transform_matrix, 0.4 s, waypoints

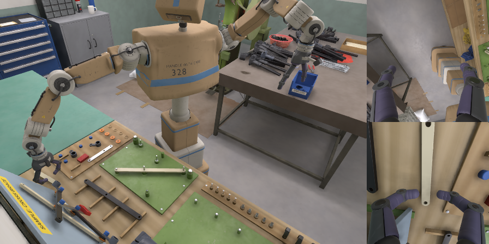R 91 -739 17, 0 0 -100, -54 84 0, 31, tips 0 -24 130, 0 24 131. L 446 308 434, 0 0 -100, 0 -100 0, 126, tips 0 75 146, 0 -74 147. Base. Camera 985 -562 900, -68 41 -61, 49 87 3
right matrix: -0.845 -0.535 -0.001 0.091 -0.535 0.845 0.001 -0.739 0.000 0.001 -1.000 0.017; gripper: 0.031; thumb: 0.000 -0.024 0.130; index: 0.000 0.024 0.131
left matrix: 1.000 0.000 -0.002 0.446 0.000 -1.000 0.000 0.308 -0.002 0.000 -1.000 0.434; gripper: 0.126; thumb: 0.000 0.075 0.146; index: 0.000 -0.074 0.147
base: 0.000 0.000 0.000

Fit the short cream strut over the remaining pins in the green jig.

right matrix: -0.845 -0.535 0.004 0.093 -0.535 0.845 -0.004 -0.741 -0.001 -0.006 -1.000 -0.009; index: 0.000 0.024 0.130
left matrix: 1.000 0.000 -0.001 0.445 0.000 -1.000 -0.001 0.308 -0.001 0.001 -1.000 0.434
